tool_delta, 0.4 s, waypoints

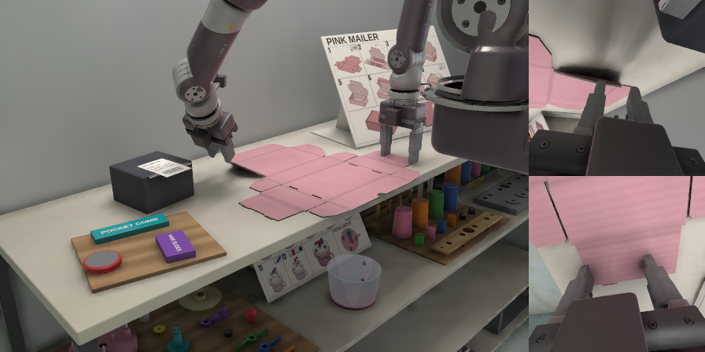R 306 389 1138, 0 100 0, -67 0 74, 66. L -102 345 1051, 15 80 58, -88 -17 45, 30. Base. Camera 404, -1 36 93, 100 3 0

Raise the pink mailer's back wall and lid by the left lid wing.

R500498511500500499501 L499497512496493403500 B500500500
